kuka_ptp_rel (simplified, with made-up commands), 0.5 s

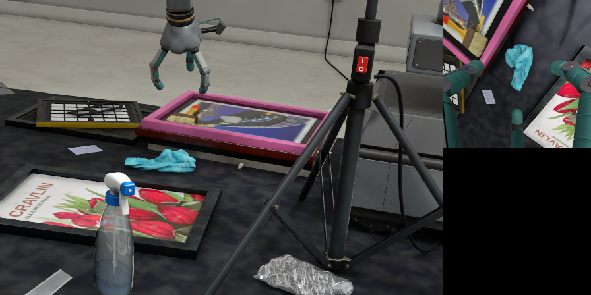R joints -16 72 65 -41 61 -77, 658 81 235, -1 -35 -94, -5 94 -35, 97, tips 0 -57 147, 49 28 147, -49 28 147. Torso joints 22. Camera 208 1653 626, 21 -93 -32, -97 -24 8

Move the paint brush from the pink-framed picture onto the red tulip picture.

PTP_REL {A1 6.84, A2 7.40, A3 -7.19, A4 -13.15, A5 1.79, A6 0.40}
GRIP(97.2)
